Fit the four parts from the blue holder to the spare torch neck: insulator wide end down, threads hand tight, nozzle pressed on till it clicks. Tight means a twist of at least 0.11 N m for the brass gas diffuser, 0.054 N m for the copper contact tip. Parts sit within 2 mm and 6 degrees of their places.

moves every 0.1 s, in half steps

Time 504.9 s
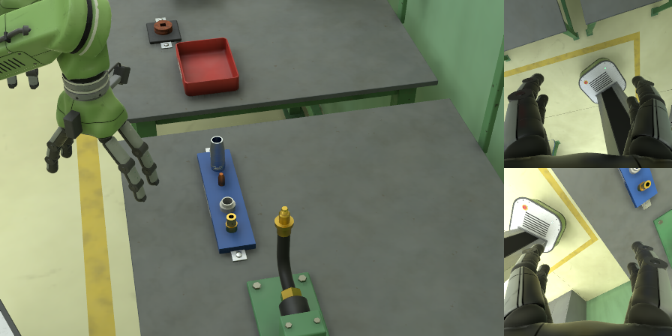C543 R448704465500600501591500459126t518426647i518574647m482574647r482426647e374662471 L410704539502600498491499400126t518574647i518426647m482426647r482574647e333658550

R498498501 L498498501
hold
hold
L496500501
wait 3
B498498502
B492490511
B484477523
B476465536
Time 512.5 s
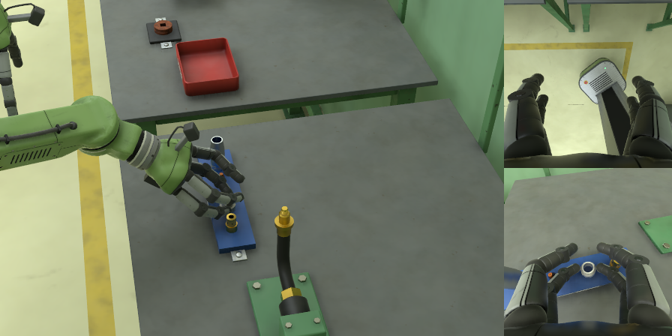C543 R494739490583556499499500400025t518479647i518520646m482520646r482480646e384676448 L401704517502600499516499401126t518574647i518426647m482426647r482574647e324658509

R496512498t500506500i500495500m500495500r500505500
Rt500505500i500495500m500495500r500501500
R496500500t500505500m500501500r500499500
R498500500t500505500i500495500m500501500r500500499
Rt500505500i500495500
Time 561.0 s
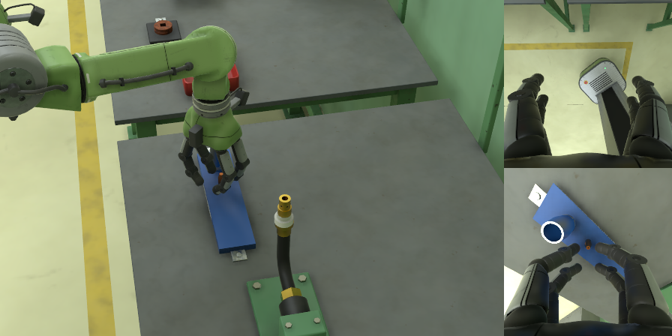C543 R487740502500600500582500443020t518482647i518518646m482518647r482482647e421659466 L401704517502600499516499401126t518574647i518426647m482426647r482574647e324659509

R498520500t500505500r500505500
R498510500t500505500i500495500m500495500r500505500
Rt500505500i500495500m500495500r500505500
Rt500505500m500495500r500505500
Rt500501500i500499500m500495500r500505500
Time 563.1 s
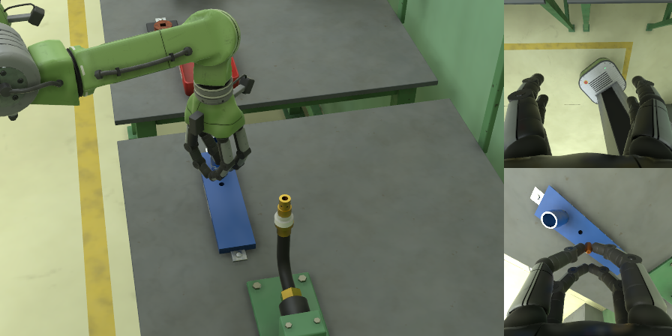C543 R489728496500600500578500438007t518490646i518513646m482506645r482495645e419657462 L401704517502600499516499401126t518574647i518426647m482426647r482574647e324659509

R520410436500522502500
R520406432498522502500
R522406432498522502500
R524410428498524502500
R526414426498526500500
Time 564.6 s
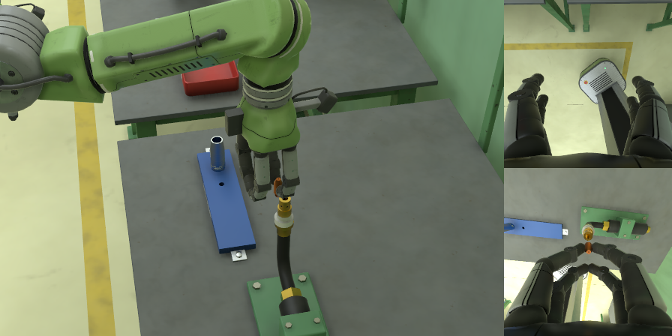C543 R507691444500600500533501406007t518490646i518513646m482506645r482495645e431639442 L401704517502600499516499401126t518574647i518426647m482426647r482574647e324659509

hold
hold
hold
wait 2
R504500504
R510504506
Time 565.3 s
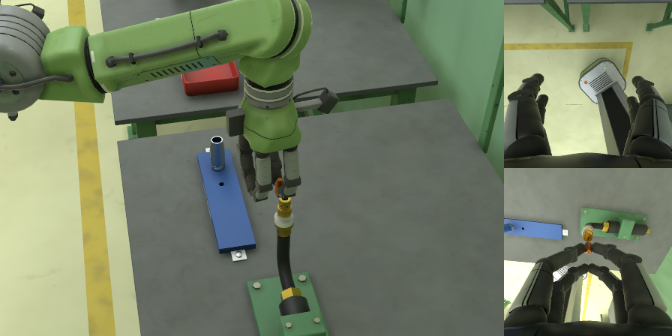C543 R508691445500600500533500406007t518490646i518513646m482506645r482495645e431639442 L401704517502600499516499401126t518574647i518426647m482426647r482574647e324659509

R510504506
R506506504
R502506502
R498506500
R496508498
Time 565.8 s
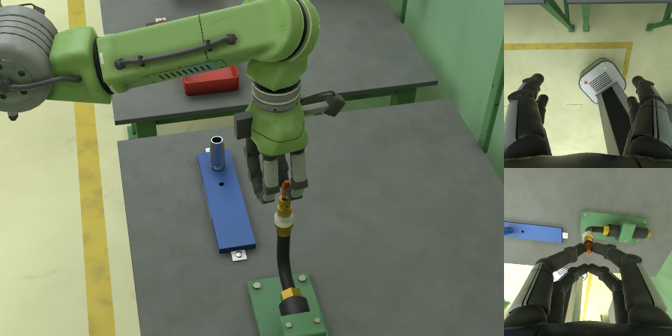C543 R510693445500600500533500406007t518490646i518513646m482506645r482495645e433639442 L401704517502600499516499401126t518574647i518426647m482426647r482574647e324659509

R494508498
R496504500
hold
hold
R496502502498512500500
R496502504498526500500
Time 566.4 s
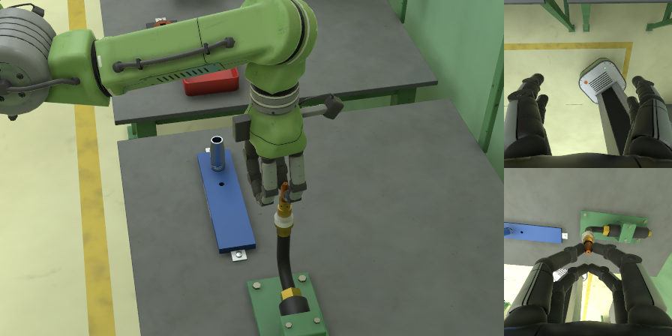C543 R510694445500600500530500405006t518490646i518512646m482506645r482495645e433640443 L401704517502600499516499401126t518574647i518426647m482426647r482574647e324659509

R496502506500544500500
R496502510500564500500
R498502514500590500500t501509497
R502502516500610500500
R504502516502618500500
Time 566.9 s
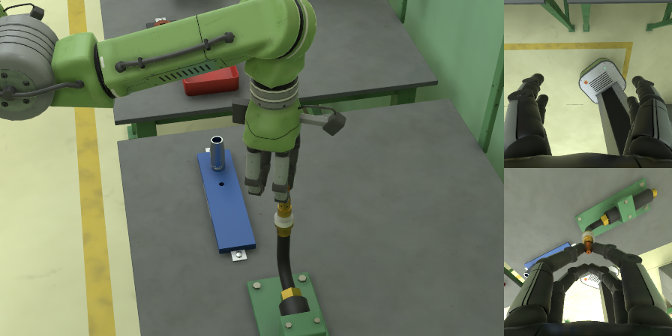C543 R510694448501600499466500406006t518490646i518512646m482506645r482495645e434643444 L401704517502600499516499401126t518574647i518426647m482426647r482574647e324659509

R508502514502618500500
R512502512500620500500
R514502510500620502500
R514502506500620500500
R516502500500620500500
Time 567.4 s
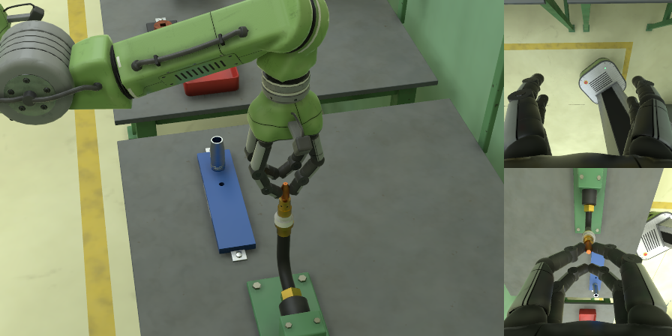C543 R514694451500600499401500484006t519490646i518513646m482506645r482495645e438646445 L401704517502600499516499401126t518574647i518426647m482426647r482574647e324659509

R514502498500620500500
R514500494502620498500
R512500490500620498500
R510500486500620498500
R506502484500620500500
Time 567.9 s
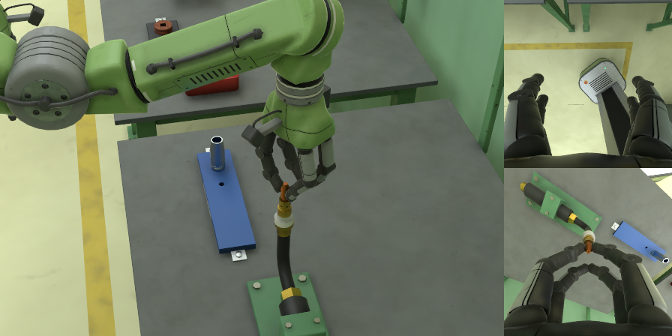C543 R518694449500600499439501579007t519490647i518512646m482506645r482495645e442648445 L401704517502600499516499401126t518574647i518426647m482426647r482574647e324659509

R504500484500618500500
R500500482500620498500
R496500482500620498500
R492500482500620498500
R488500484500620498500
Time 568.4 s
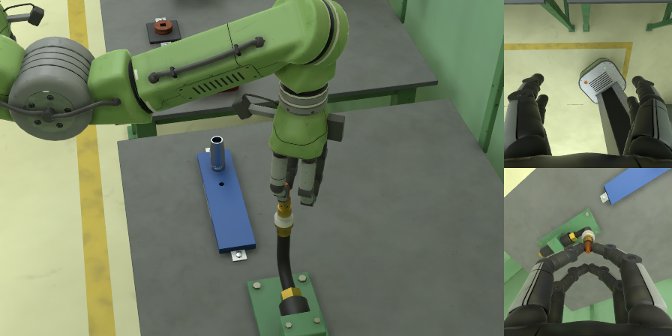C543 R518694444500600499539501592007t519489647i518512646m482506645r482495645e443650442 L401704517502600499516499401126t518574647i518426647m482426647r482574647e324659509

R484500486500620498500
R482500490500620500500
R480500492500620500500
R480500496500620500500
R478500500500622500500t499509496i501486494
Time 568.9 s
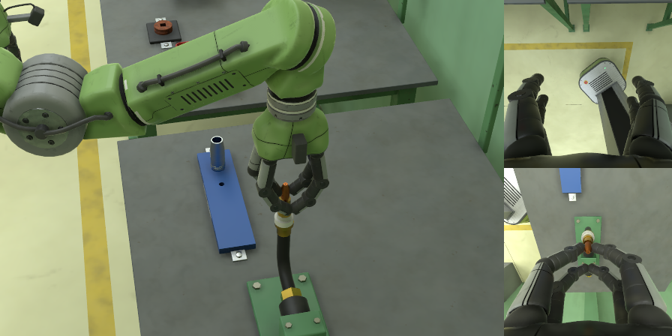C543 R514694442500600500599500510006t519489647i518512646m482506645r482495645e441655441 L401704517502600499516499401126t518574647i518426647m482426647r482574647e324659509

R480500504500614500500t500507497i501490496m500492496r500508496
R486500504500572500500t500502499i500496499m500497499r500503499
Rt501500500i500501500m500501500r500499500
R496500500t501499500i500501500m500501500r500499500
R498500498500490500500t500498500i500502500m500502500r500498500
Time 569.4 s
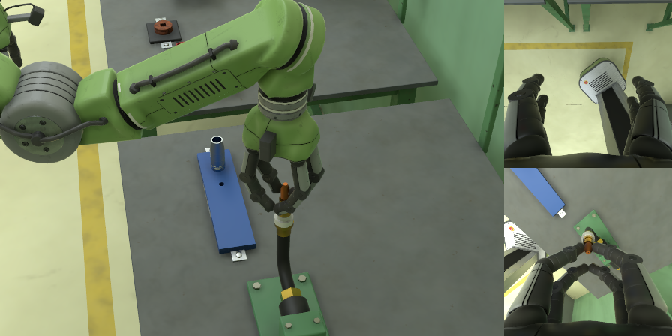C543 R512694443500600500591500458009t519488647i518514646m482507646r482493646e439658441 L401704517502600499516499401126t518574647i518426647m482426647r482574647e324659509

R504498496500450500500t500497500i500502500m500502500r500498500
R510496496500408500500t500494500i500506500m500507500r500493500
R514496498500386500500t500496500i500505500m500508501r500492501
R514496502500382500500i500503500r500493501
R514496506500382500500i500499500m500504501r500495501
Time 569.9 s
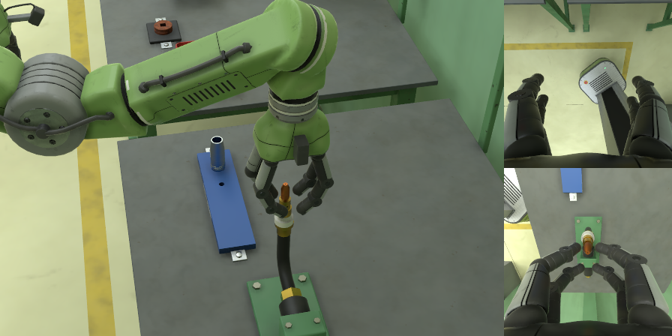C543 R516695442499600500594501533020t519483647i518519646m482515646r482486646e442654441 L401704517502600499516499401126t518574647i518426647m482426647r482574647e324659509

R512496510500380500500
R510498512500380500500
R506498514502382498500m500501500r500499500
R502498518502382500500
R498498518500382500500
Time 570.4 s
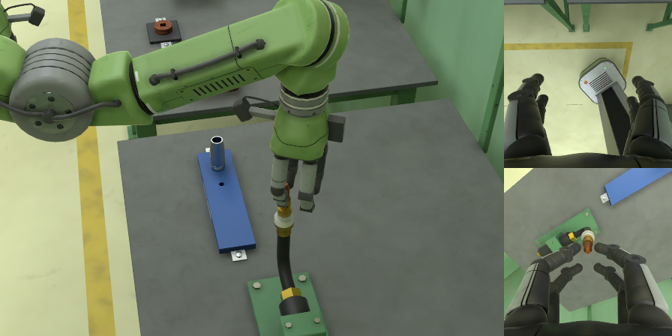C543 R519695446499600500516500599018t519483647i518517646m482517647r482483647e443650443 L401704517502600499516499401126t518574647i518426647m482426647r482574647e324659509

R496496518500382500500
R490498518500382500500
R486496516500382500500
R484498514500380500500
R482498510500380500500
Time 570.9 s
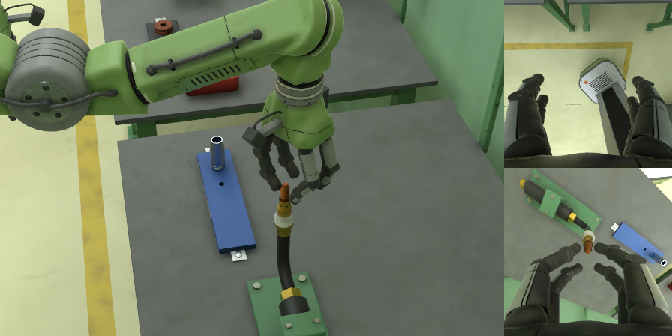C543 R517695450500600499421500561018t519483647i518517646m482517647r482483647e442648445 L401704517502600499516499401126t518574647i518426647m482426647r482574647e324659509

R480498506500382500500
R478496502502382500500
R478498500502380500500
R478498496500380500500
R480498492500382500500
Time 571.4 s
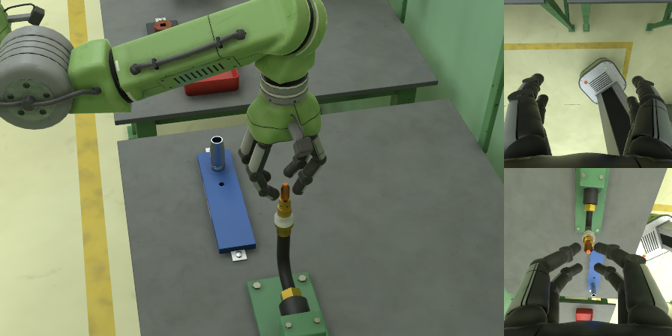C543 R512695451500600500408500460018t519483647i518517646m482517647r482483647e436647445 L401704517502600499516499401126t518574647i518426647m482426647r482574647e324659509

R482498488500382500500
R486498486500382502500
R490496484500380500500
R492496482500380500500t500504500i500498500m500497500r500503500
R494498480500382500500t500506500i500495500m500495500r500505500
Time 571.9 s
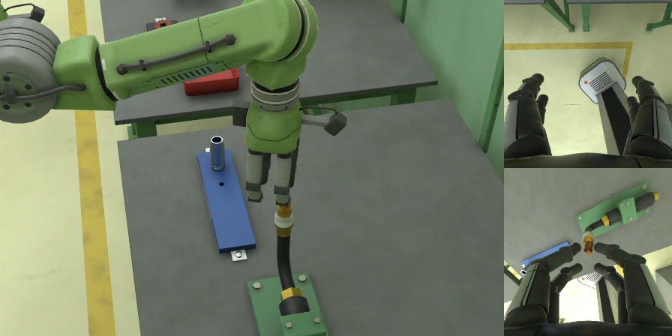C543 R510694447500600500492500400017t519483647i518517646m482517647r482483647e433643443 L401704517502600499516499401126t518574647i518426647m482426647r482574647e324659509

R498498482500390500500t500506500m500495500r500505500
R500498490500430500500t500506500i500495500m500495500r500506500
R500496496500472500500t500501499i500495500m500495500r500506500
Ri500500499m500495500r500506500
Rm500494500r500506500
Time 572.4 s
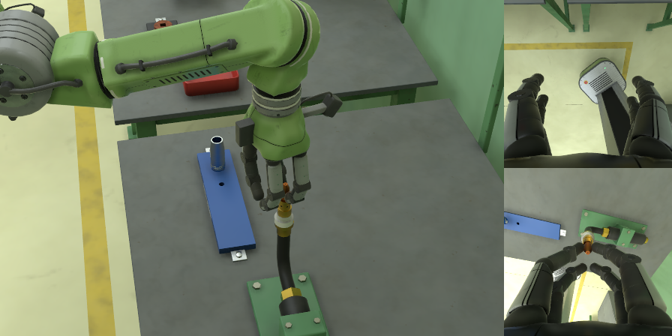C543 R510694445500600500544500410009t519487647i518513647m482509647r482491647e433640442 L401704517502600499516499401126t518574647i518426647m482426647r482574647e324659509

R496498500500502500500t500502499i500497499m500499499r500502499
R496498502500512500500t500506498i500492498m500495497r500505497
R494498504500524500500t500507498i500490497m500494496r500506496
R494498506500544498500t500506498i500492498m500495498r500505498
R494498510500566498500r500504498
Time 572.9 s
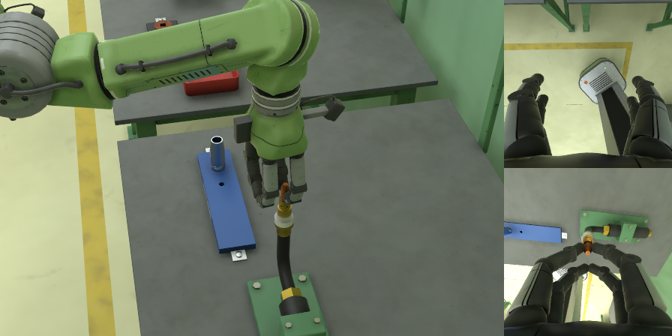C543 R510695445500600500527500404007t519488647i518512647m482507646r482494646e433642442 L401704517502600499516499401126t518574647i518426647m482426647r482574647e324659509

R496498514500590500500i500492497m500495498r500505498
R498498516500610500500t500507497i500490496m500493497r500506497
R502498518500618500500i500488495m500492496r500508496e510506508 Le502502500
R506498516500620500500t500509497i500488495m500491496r500509496 Le504494500
R508498514500620500500t500509496i500486494m500490495r500510495
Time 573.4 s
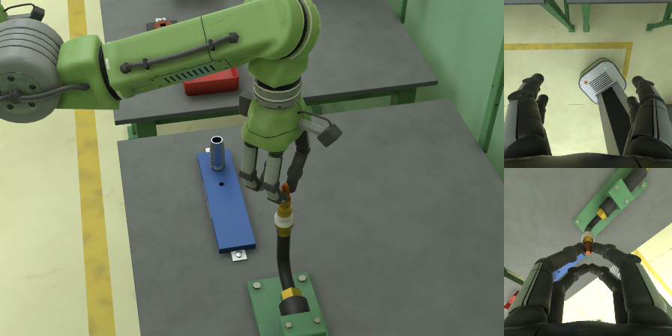C543 R511695449500600500437500422007t519489647i518512647m482506645r482495645e435645444 L401704517502600499516499401126t518574647i518426647m482426647r482574647e324659509

R512498512500622500500t500510496i500485494m500489495r500511495
R514498508500622500500
R514498504500620498500t500509496
R514498500498620498500
R514498496498622500500
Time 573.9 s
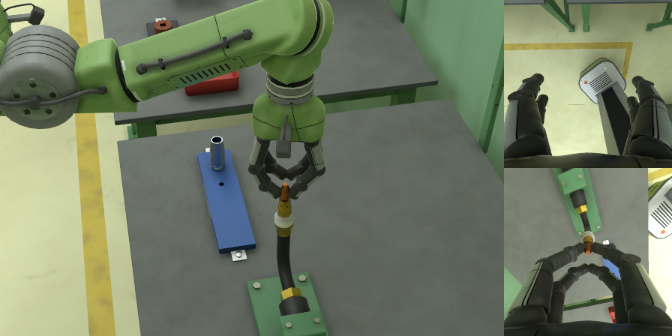C543 R515695451500600500402500520006t519489647i518512647m482506645r482495645e439647445 L401704517502600499516499401126t518574647i518426647m482426647r482574647e324658509

R514498494500622500500
R512498490500620498500
R508498486500620498500
R506498484500620498500
R502498482500622498500
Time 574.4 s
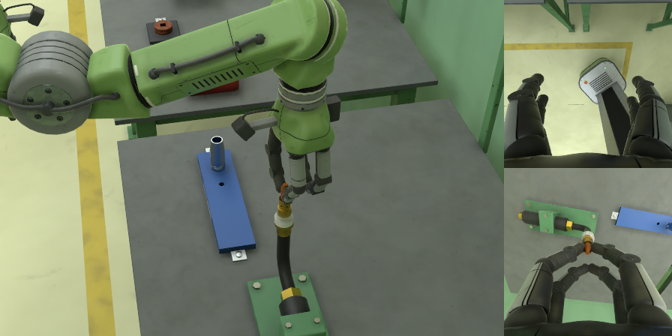C543 R518695448500600500472500596006t519489647i518511647m482506645r482495645e443649444 L401704517502600499516499401126t518574647i518426647m482426647r482574647e324658509

R498498482500622498500
R494498482500620500500
R490498482500620500500
R488498484500622500500
R484498488498622500500
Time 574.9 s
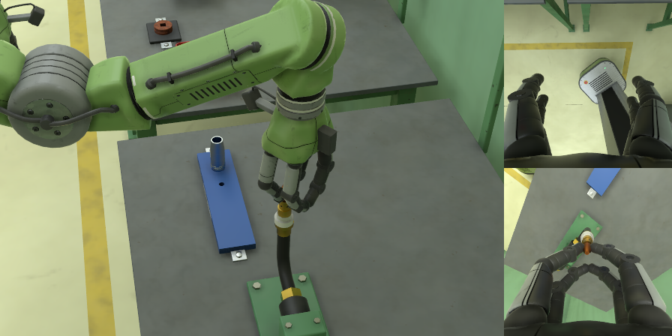C543 R517695443500600500573500569006t519488647i518511646m482506645r482495645e443652442 L401704517502600499516499401126t518574647i518426647m482426647r482574647e324658509

R480496490498620500500
R478498494500620498500
R478498498500622498500
R478498502500614500500t500508497i500490496m500492497r500508497
R486498502500572500500t500503499i500496499m500497499r500503499
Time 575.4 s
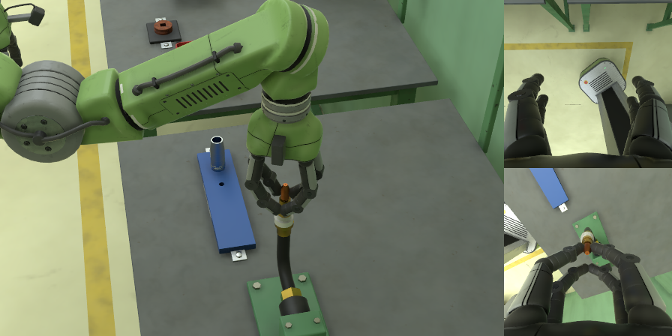C543 R513695442500600500595500469007t519488647i518511647m482506645r482495645e440658441 L401704517502600499516499401126t518574647i518426647m482426647r482574647e324658509

Rt500499500i500501500m500501500r500499500
R496498500500502500500t500498500i500501500m500501500r500499500
R498498498500488502500t500498500i500502500m500502500r500498500
R504498496500450502500t500498500i500502500m500502500r500498500
R510496496500408500500t500495500i500505500m500507500r500493500
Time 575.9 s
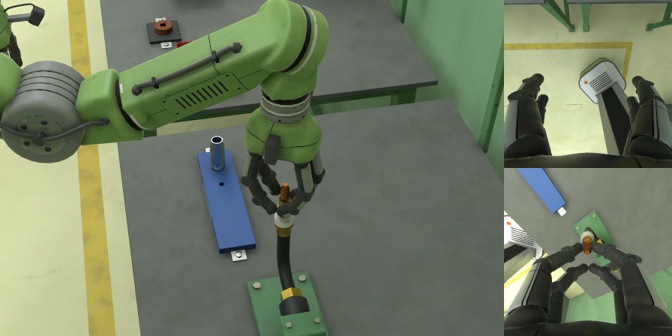C543 R513695442499600500596501471012t519485647i518513647m482509646r482492646e440657441 L401704517502600499516499401126t518574647i518426647m482426647r482574647e324658509

R514496500500386498500t500497499m500507500r500492500
R514496504500380500500i500503500m500507501r500492501
R512496508500380500500
R512496510500382500500
R510498512500382500500
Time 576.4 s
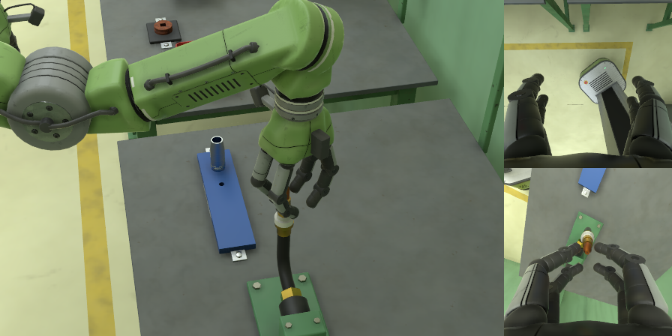C543 R517695443499600499572501569019t519482646i518517647m482516647r482484647e443652442 L401704517502600499516499401126t518574647i518426647m482426647r482574647e324658509

R506496516502382500500m500501500
R500498518502380500500
R498498518500380500500
R494498518500382500500
R490496518500382500500
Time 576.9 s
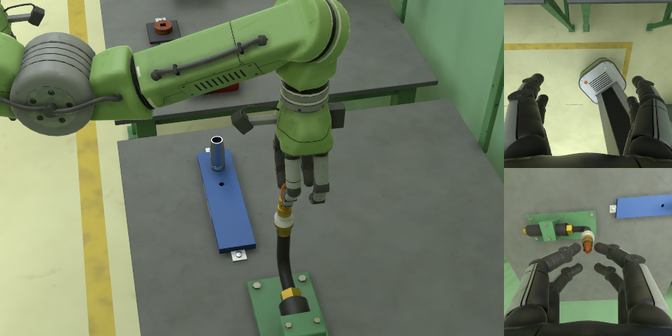C543 R519695448499600500473500596019t519482646i518517647m482517647r482483647e443649444 L401704517502600499516499401126t518574647i518426647m482426647r482574647e324658509

R486498516500382500500
R484498512500382500500
R482498508502382500500
R480496506502380500500
R478496504500382500500
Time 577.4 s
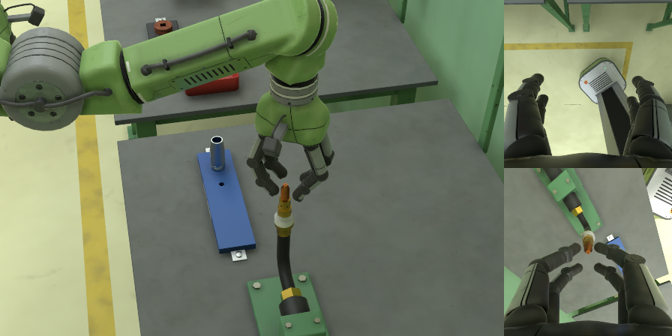C543 R515695451500600500403500523019t519482646i518517647m482517647r482483647e440648445 L401704517502600499516499401126t518574647i518426647m482426647r482574647e324658509

R478498500500382500500
R478498496500382500500
R480498490500380500500
R482498486500380500500
R486498486500382502500
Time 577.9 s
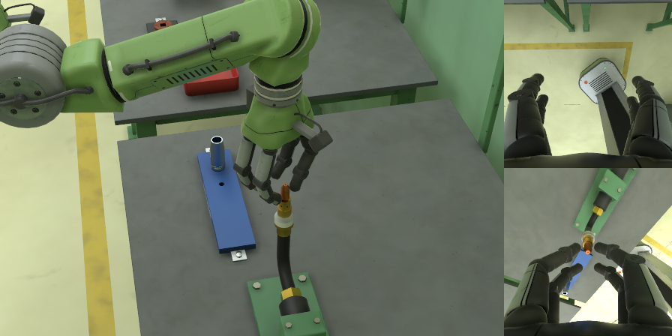C543 R511695449500600500434500425019t519482646i518517647m482517647r482483647e435646444 L401704517502600499516499401126t518574647i518426647m482426647r482574647e324658509

R490498484500382502500
R492496482500382500500t500502501i500496500m500497500r500503500
R496496482500380500500t500504501i500494500m500495500r500505500
R500498482500388500500m500495500r500506500
R500498490500430500500t500506500i500494500m500495500r500506500
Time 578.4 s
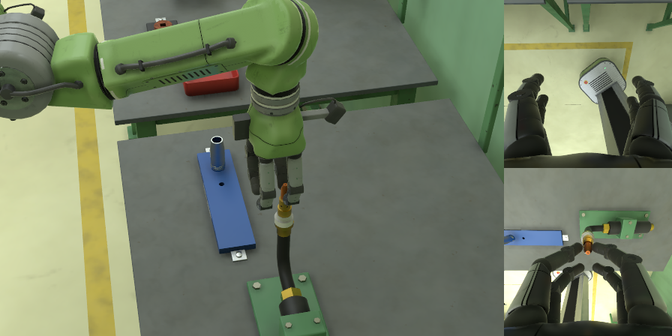C543 R510695445500600500532500405011t519486647i518513647m482514647r482487647e433641442 L401704517502600499516499401126t518574647i518426647m482426647r482574647e324658509

R498498496500472500500t500506500i500493500m500495500r500506500
Rt500501499i500499499m500495500r500506500
Rm500495500r500506500
Rm500495500
Rt500506498i500491497m500496498r500504497
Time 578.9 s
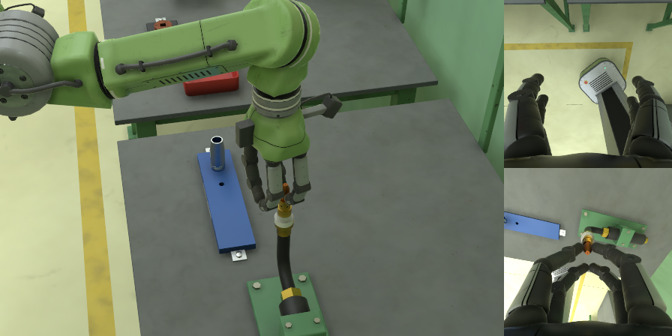C543 R510695444500600499544500410010t519487647i518513647m482508647r482494647e433640442 L401704517502600499516499401126t518574647i518426647m482426647r482574647e324658509

R496496502500508500500t500510497i500486495m500492495r500509495
R494496502500518500500t500512496i500482493m500488493r500513493
R494498506500534498500r500512494
R494498508500554498500
R494496512500578500500e502502504 Le502502500
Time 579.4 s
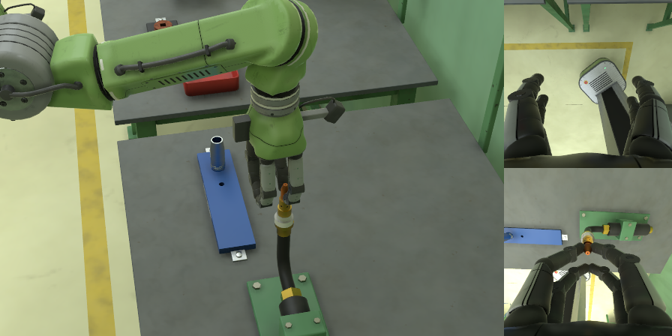C543 R510695446500600499521499402006t519489647i518511647m482507646r482495646e433642443 L401704517502600499516499401126t518574647i518426647m482426647r482574647e324658509

R496498516500600500500
R500498518500614500500
R504498518500620498500
R508498516500622498500
R510498514500620500500
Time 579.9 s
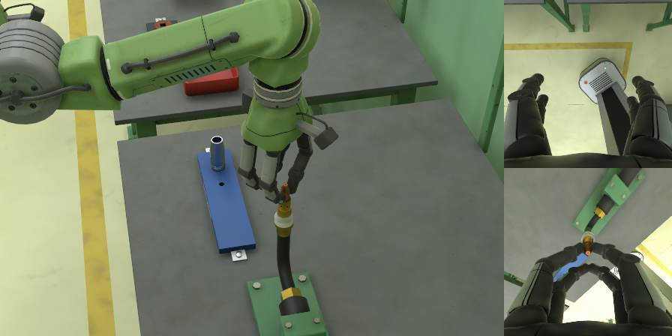C543 R511695450500600500429500430006t519489647i518512647m482507646r482495646e435645445 L401704517502600499516499401126t518574647i518426647m482426647r482574647e324658509

R512498510500620500500
R514498506500622498500
R516498502500620498500
R516498498500620500500
R514498494500620500500
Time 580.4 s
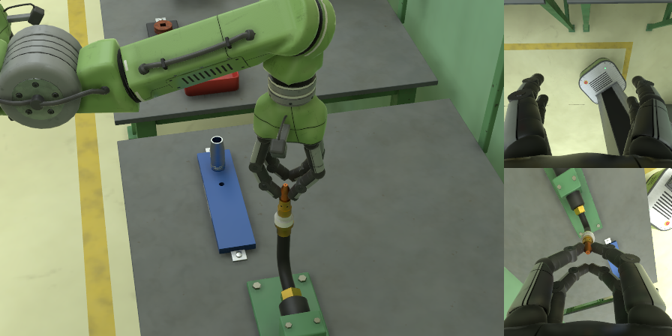C543 R516695451499600500405499530006t519489647i518511647m482507646r482495646e440647445 L401704517502600499516499401126t518574647i518426647m482426647r482574647e324658509

R512498490500622498500
R510498488500622498500
R508498486500620498500
R504498484500620498500
R500498482500620500500
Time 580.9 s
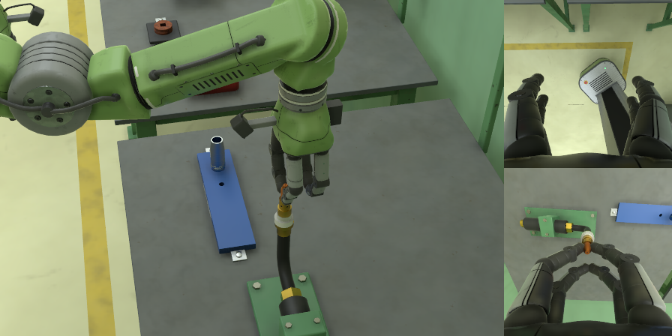C543 R518695447500600500483500599006t519488647i518511647m482507646r482495646e443649444 L401704517502600499516499401126t518574647i518426647m482426647r482574647e324658509

R496498480500622500500
R492498482500622500500
R488498484498622498500
R486498486498620498500
R482498488500620500500
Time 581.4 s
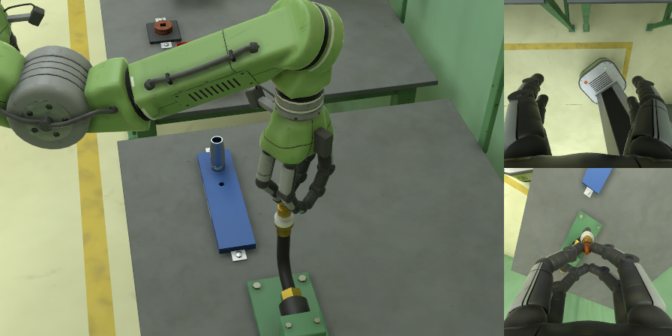C543 R517695443500600499580500561006t519488647i518510647m482507646r482495646e442653442 L401704517502600499516499401126t518574647i518426647m482426647r482574647e324658509

R480498492500622500500
R478498496500622500500
R478498500500620500500
R482498502500594500500t500506498i500492497m500494498r500506497
R488496502500548500500t500499500i500499500m500499500r500501500
